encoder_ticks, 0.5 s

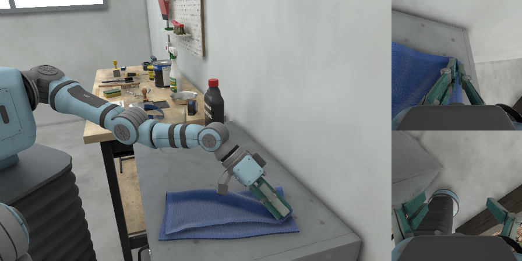R joints 70 0 45 0 -115 0, 553 -212 965, 0 0 -100, 0 -100 0, 120. L joints 65 7 32 9 -49 37, 726 273 942, 74 -1 -67, 47 -71 53, 4. Torso joints 329. Camera 835 -284 1391, -47 79 -41, 87 49 -5
2841,2048,2563,2048,740,2048,120,2782,2128,2412,2155,1492,2465,4,329

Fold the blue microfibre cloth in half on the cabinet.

2841,2048,2563,2048,740,2048,120,2765,2127,2453,2151,1478,2470,34,329
